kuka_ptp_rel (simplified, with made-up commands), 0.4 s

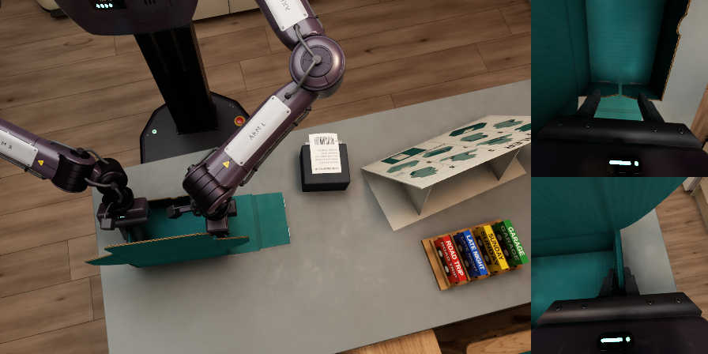R joints 51 40 -88 97 -32 -53 115, 516 -113 42, 55 1 -84, 1 -100 -1, 16. L joints 79 25 -102 80 -71 -8 54, 501 110 86, 1 0 -100, -100 2 -1, 67. Torso joints 821. Base. Camera 741 189 1075, -32 4 -95, 13 99 0

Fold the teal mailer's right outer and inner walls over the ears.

R: PTP_REL {A1 -0.27, A2 -0.37, A3 0.71, A4 -0.30, A5 -1.06, A6 -0.17, A7 0.53}
R: GRIP(7.1)
L: GRIP(66.1)
